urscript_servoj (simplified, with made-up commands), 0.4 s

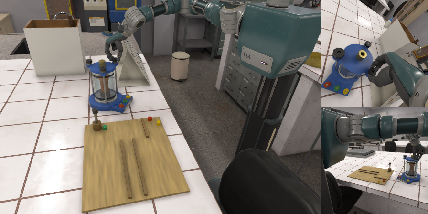R joints 68 95 -75 111 53 -69 73, 445 -509 223, 0 0 -100, 67 -74 0, 20, tips 17 29 124, 24 65 126, 5 63 125, -10 43 56, -22 42 51. Torso joints 813. Base. Camera 785 511 644, -43 -72 -55, -87 49 4
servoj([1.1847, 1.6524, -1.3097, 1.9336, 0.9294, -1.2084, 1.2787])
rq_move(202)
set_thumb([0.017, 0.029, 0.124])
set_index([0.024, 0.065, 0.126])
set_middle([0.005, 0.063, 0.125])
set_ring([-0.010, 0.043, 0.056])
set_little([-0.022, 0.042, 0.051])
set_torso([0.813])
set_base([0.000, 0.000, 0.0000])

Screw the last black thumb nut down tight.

servoj([1.1880, 1.5051, -1.2664, 1.8757, 0.8820, -1.5869, 1.6963])
rq_move(242)
set_thumb([0.021, 0.060, 0.111])
set_index([0.021, 0.046, 0.119])
set_middle([0.006, 0.051, 0.119])
set_ring([-0.010, 0.044, 0.055])
set_little([-0.021, 0.041, 0.051])
set_base([0.000, 0.000, 0.0003])
